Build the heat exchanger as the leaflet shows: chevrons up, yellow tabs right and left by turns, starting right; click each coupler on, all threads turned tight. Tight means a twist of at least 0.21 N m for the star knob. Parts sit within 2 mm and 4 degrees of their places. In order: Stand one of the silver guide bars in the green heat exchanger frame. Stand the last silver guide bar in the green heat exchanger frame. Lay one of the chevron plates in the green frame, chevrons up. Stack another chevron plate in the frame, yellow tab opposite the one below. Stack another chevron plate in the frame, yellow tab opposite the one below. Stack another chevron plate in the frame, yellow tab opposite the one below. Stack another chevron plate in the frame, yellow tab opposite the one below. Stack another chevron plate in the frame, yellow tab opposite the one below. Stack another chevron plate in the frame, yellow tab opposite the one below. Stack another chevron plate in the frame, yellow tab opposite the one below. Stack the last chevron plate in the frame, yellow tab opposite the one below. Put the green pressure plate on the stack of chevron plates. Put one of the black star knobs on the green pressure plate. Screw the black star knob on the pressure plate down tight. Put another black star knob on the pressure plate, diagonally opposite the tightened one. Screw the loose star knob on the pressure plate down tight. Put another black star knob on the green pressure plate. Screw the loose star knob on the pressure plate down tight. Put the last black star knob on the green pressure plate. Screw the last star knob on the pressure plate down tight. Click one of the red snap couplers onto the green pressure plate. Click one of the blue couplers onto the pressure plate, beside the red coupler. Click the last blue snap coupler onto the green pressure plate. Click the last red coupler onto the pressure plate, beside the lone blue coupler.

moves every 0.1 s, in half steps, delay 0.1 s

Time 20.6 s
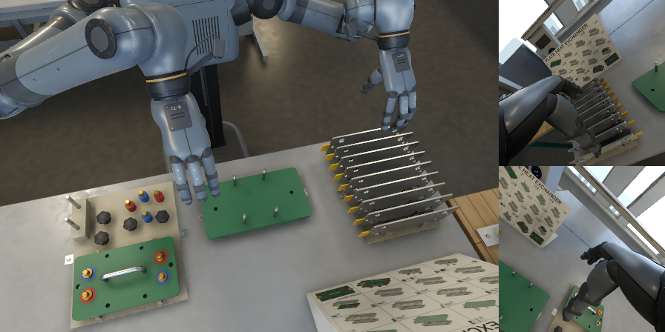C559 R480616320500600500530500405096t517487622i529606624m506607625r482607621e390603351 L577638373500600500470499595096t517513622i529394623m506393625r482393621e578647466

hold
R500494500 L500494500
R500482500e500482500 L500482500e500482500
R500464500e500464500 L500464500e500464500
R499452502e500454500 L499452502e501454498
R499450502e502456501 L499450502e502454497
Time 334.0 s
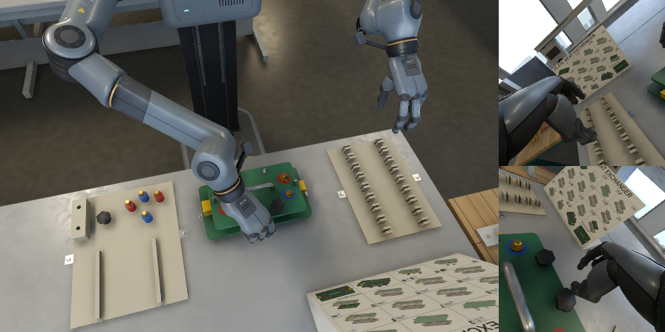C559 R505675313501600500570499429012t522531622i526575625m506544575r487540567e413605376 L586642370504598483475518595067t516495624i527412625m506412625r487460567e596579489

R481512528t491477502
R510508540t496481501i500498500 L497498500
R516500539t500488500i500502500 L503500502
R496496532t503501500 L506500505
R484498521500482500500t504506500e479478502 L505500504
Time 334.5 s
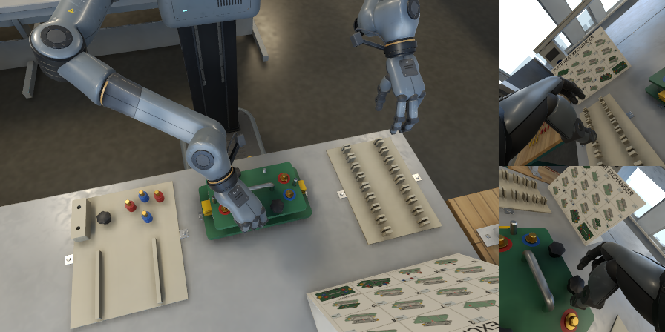C559 R502676320500600500570500428036t513507623i526576625m506544575r487540567e407605378 L585641369504598483476518595067t516495624i527412625m506412625r487460567e596579488

R487500508502456501500t503507500e497462498
R496500499502440501500t502505500e514466495
R500498497500436500500
R504498498500436500500
R501498498500432500500e523552502 L498500499
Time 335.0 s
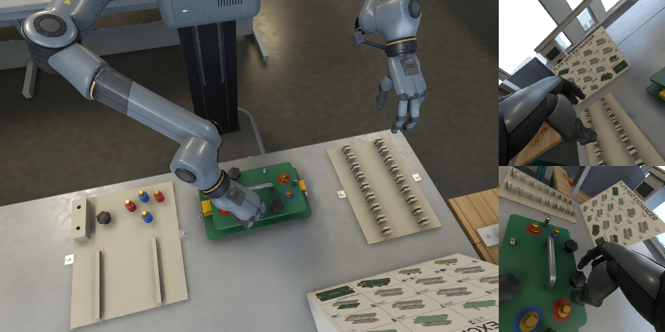C559 R500676321500600499594500465029t517515623i526577625m506544575r487540567e407599377 L585641370504598483475518595067t516495624i527412625m506412625r487460567e596579488

R498500499502424501500
R497502500503422500500
R502500504501450498500
R502500504500482500500
hold
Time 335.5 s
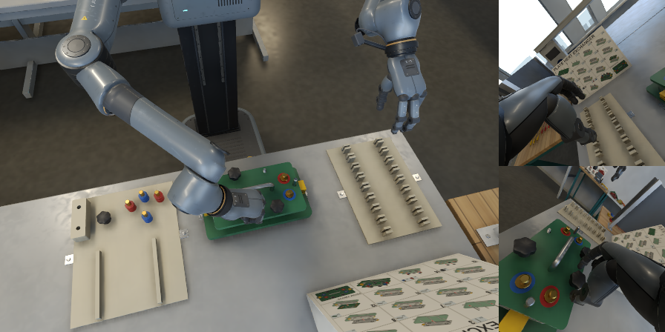C559 R501676322501600500598499520028t517516623i526577625m506544575r487540567e418610377 L585642369504598483475517595067t516495624i527412625m506412625r487460567e596579488

hold
hold
hold
hold
R500500500
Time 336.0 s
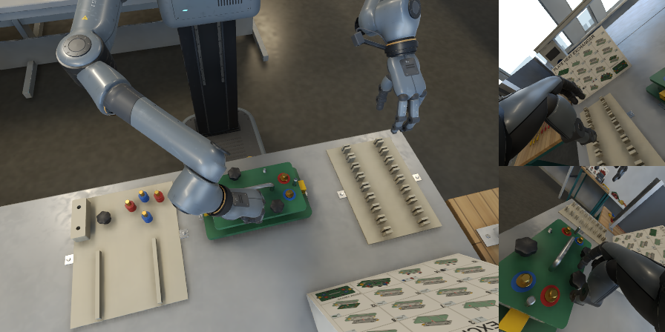C559 R500676322500600500598500520028t517516623i526577625m506544575r487540567e419610377 L585641370504598483475518595067t516495624i527412625m506412625r487460567e596579488

L499500502
hold
R500500500500508500500
R498500499500536500500
R497500500500558500500
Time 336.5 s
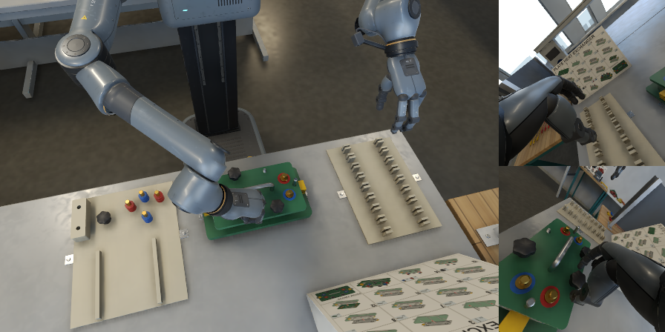C559 R501676321500600500599500515028t517516623i526577625m506544575r487540567e418610377 L585642370504598483475518595067t516495624i527412625m506412625r487460567e596579488

R498498503500542500500
hold
hold
Rt500502500i500497500
Rt500504500i499495500
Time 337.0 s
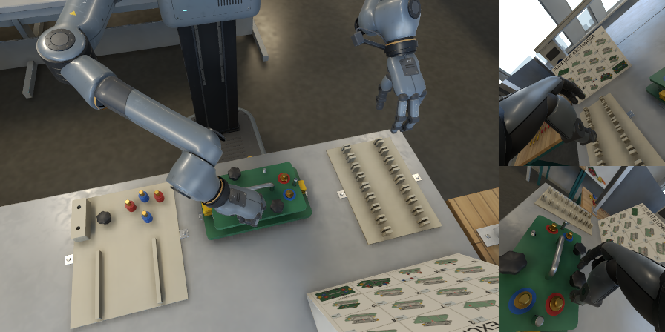C559 R500676322500600500600500490028t517516623i526577625m506544575r487540567e410607377 L585642370504598483475518595067t516495624i527412625m506412625r487460567e596579488

Rt500504500
Rt500504500i499495500
Rt500504500i499495500
Rt500504500i499495500
Rt500504500i499495500
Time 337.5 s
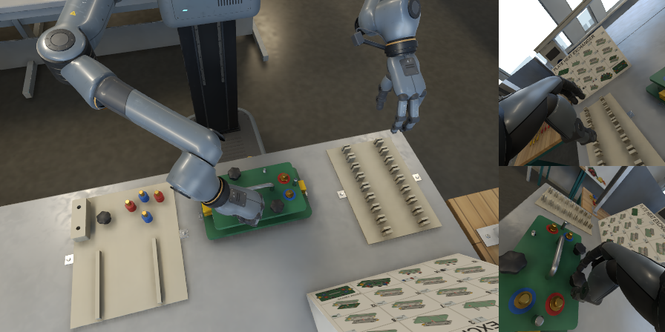C559 R500676322500600500600500491019t517521624i526569625m506544575r487540567e410607377 L585641370504598483475518595067t516495624i527412625m506412625r487460567e596579488

Rt500504500i499495500
Rt500500499i500499500
Rt501511497i499488496m500500498r500500499
Rt502522494i498478491m500500497r500500497
Rt503529491i498472488m500500497
R498500499500506500500m500500497r500500497
R498500499500530500500t504529491i498473488m500500497r500500497
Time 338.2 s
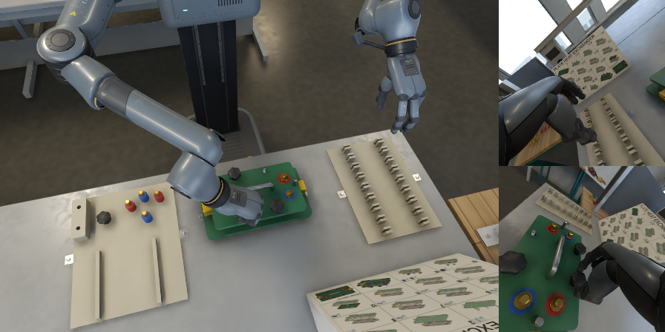C559 R500676322500600500599500490012t516525623i525565624m506544572r487540564e410607377 L585642370504598483475518595067t516495624i527412625m506412625r487460567e596579488

R498500499500552500500m500500497r500500497
R498500499498562499500i498473488m500500497r500500497
R497500498498566499500
R498498496498566499500t512527491m500500497r500501497
R498498496498566499500
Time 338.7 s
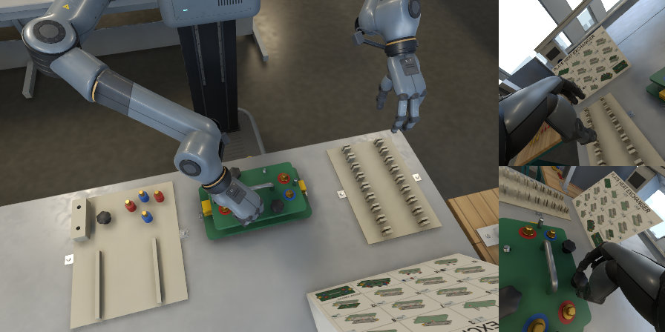C559 R500676322500600500583500444010t509527622i525564624m506544567r487540560e405603378 L585641370504598483475518595067t516495624i527412625m506412625r487460567e596579488

R497498498498568499500t514527491m500500497e504522501
R498498499500564500500i498473488m500501498r500501499
R498498499500548500500
R498498499498532499500t515528491m500501499r500501499
R497498500498524499500
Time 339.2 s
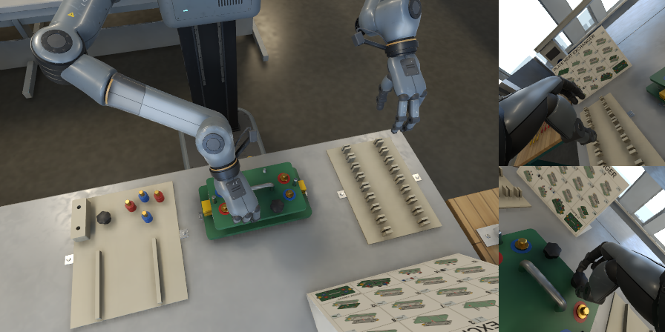C559 R500676322500600500545500411011t509527623i525564624m506545564r487542557e406608378 L585642370504598483475518595067t516495624i527412625m506412625r487460567e596579488

R497498500500524500500
R500498500500524500500
R499498502500524500500t516528490r500501500
R499498502500524500500e518498496
R499498502499524502500
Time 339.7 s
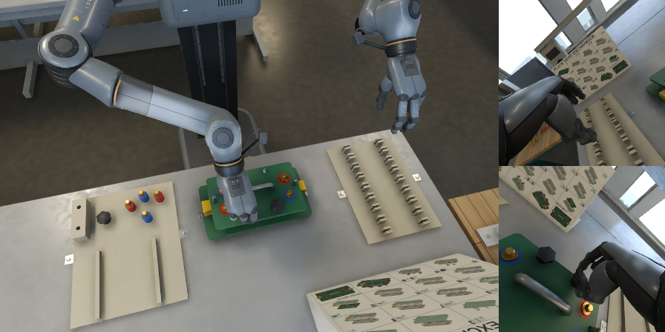C559 R500676322501600500526500404011t510527623i525564625m506545563r486543556e408610378 L585642370504598483475518595067t516495624i527412625m506412625r487460567e596579488

R499498502500500500500
Rt517528490i498472487
hold
hold
hold
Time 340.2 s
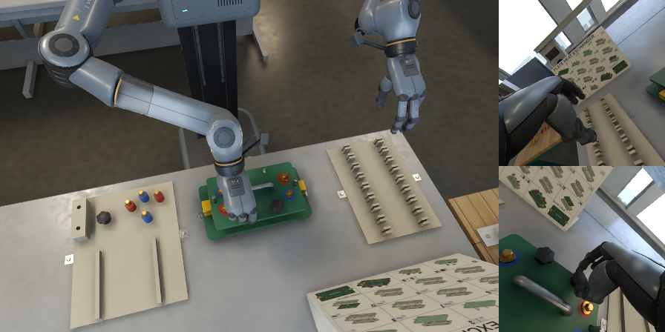C559 R500676322501600500525500403012t513526623i525564625m506545563r486543557e409609378 L585642369504598483475518595067t516495624i527412625m506412625r487460567e596579488

Rt512525492i498474489
Rt507512497i499488496
Rt500499500i500501500
hold
Rt501498500i500501500
Rt501498500i500501500
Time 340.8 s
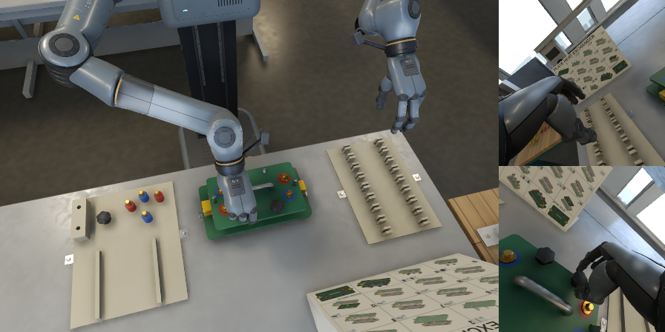C559 R500676322501600500525500403015t511525623i525567625m506545563r486543557e409609378 L585642370504598483475518595067t516495624i527412625m506412625r487460567e596579488

R500500500500500500500t501496500i500503500
Rt503492500i501509499m500499505r500498504
Rt504494501i501508500m500498507r500497506
Ri500505500m500498507r500498507
Rm500500506r500499506
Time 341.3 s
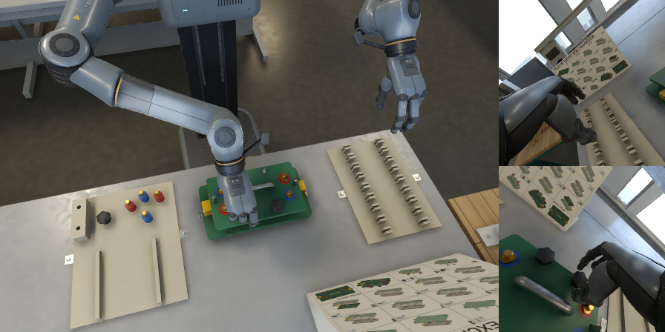C559 R500676322501600500525500403026t515517623i526575625m506543569r487541561e409610378 L585641370504598483475518595067t516495624i527412625m506412625r487460567e596579488

Rm500501504
Rm500501503r500500502
hold
R500498500r500500501
R500484500
R498464499
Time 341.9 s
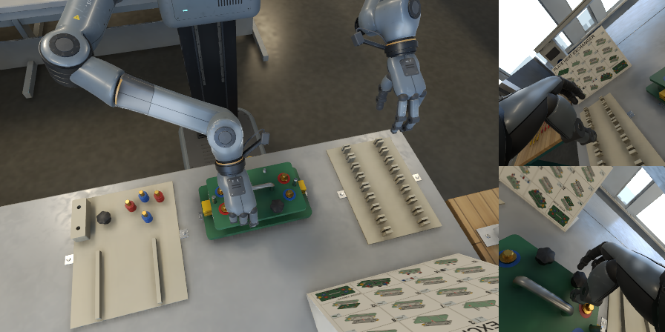C559 R500676322501600500525500403027t516517624i526576625m506544575r487540566e409610378 L585641370504598483475518595067t516495624i527412625m506412625r487460567e596579488

R483452500500498500500
R459448502500496500500
R430462500500494500500
R404488501500492500500
R392506502502492501500e411480533
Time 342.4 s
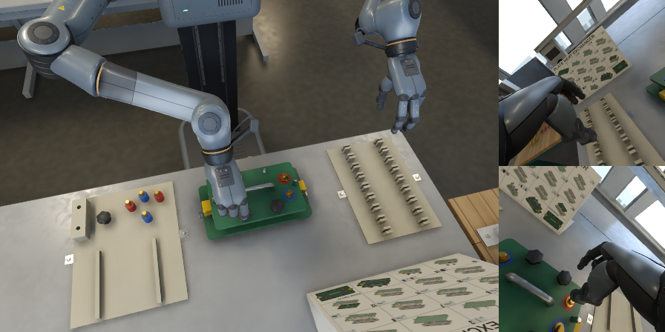C559 R492665322501600500527499404027t516517624i526576625m506544575r487540567e400604379 L585642370504598483475518595067t516495624i527412625m506412625r487460567e596579488

R392508502502490501500e413476540
R392506502500490500500e415476547
R392508502500490500500e422476551
R390508503502490501500e428472553
R392506502502492501500e441470553
